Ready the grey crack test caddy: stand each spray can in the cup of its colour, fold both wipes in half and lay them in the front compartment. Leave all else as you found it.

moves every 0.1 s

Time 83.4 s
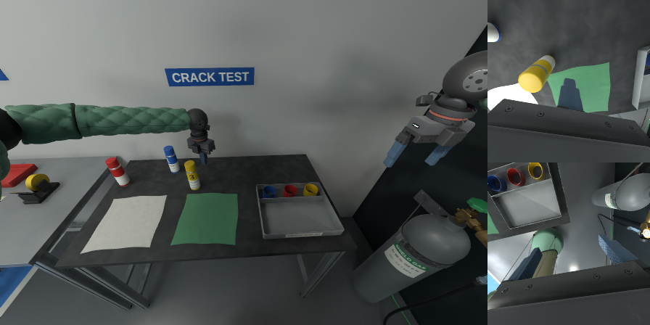C540 R612577339500600500600500506110e693552247 L454631404500600500591500457000e353546331

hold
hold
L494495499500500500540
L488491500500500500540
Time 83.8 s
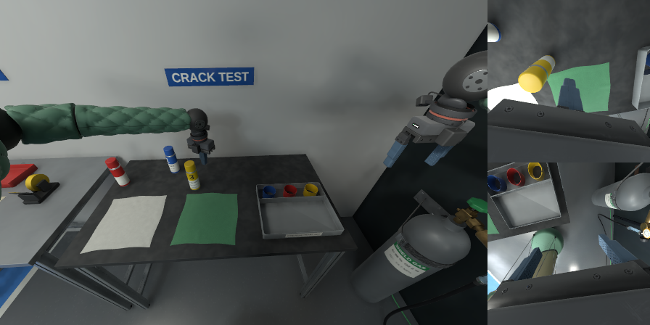C540 R611577338500600500600500506110e693552247 L453630404500600500590500457000e352546331

L479489501500500500540
L473490502500500500540
L469493503500500500540
L468496503500500500540e489500490
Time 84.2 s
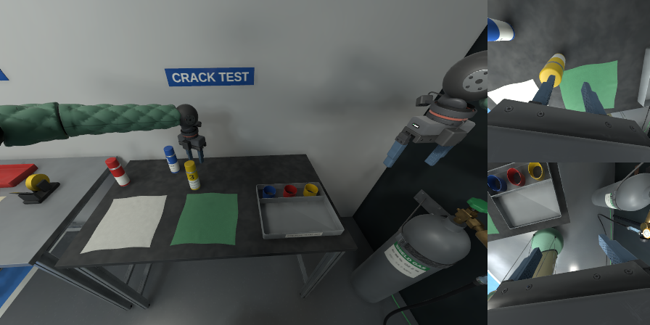C540 R611577338500600500600500506110e693552247 L442627405500600500590500457062e346545326

L474499502500500500523e491500492
L483499501e497501497
L491499500
hold
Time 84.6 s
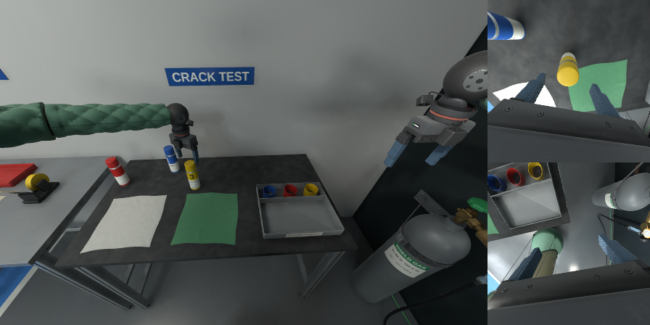C540 R612576339500600500600500506110e694552247 L435626406500600500590500457085e343544322

hold
hold
hold
hold
